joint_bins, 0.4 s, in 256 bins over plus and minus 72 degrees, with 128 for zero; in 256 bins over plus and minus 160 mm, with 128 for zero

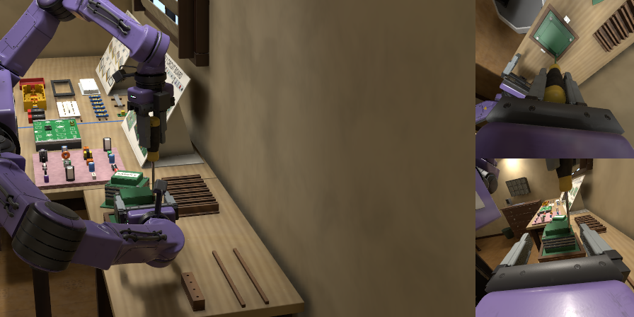R joints 82 77 68 122 22 -52 68, 378 -99 923, 2 100 0, 100 -2 1, 94. L joints 142 8 61 95 -12 -89 31, 415 -27 1038, 0 0 -100, 87 49 1, 33. Torso joints 676. Base. Camera 120 -1618 1591, 28 90 -35, 96 -29 2

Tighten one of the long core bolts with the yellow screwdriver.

128 129 128 129 128 128 128 255 135 126 122 127 136 129 152 0 128 128 128 128
